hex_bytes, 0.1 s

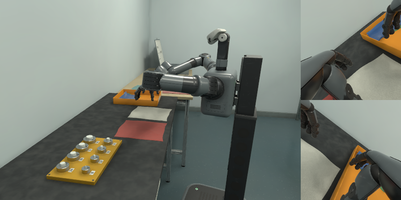R 8 409 1623, -4 100 -6, -99 -3 15, 92, tips 16 -8 123, 29 101 124, 6 101 124, -17 101 121. L -29 409 1450, -2 100 9, 96 4 -28, 86, tips 17 4 124, 28 -98 125, 6 -98 125, -17 -98 121. Base. Camera 523, 0 28 96, 100 -2 0

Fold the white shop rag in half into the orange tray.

86B7DA81D8008008000008007CA7F28008307F48008408017F383A80079D82C8067FF7E580B02480083D7F480E7C27F58007B98007F37B980B800800800
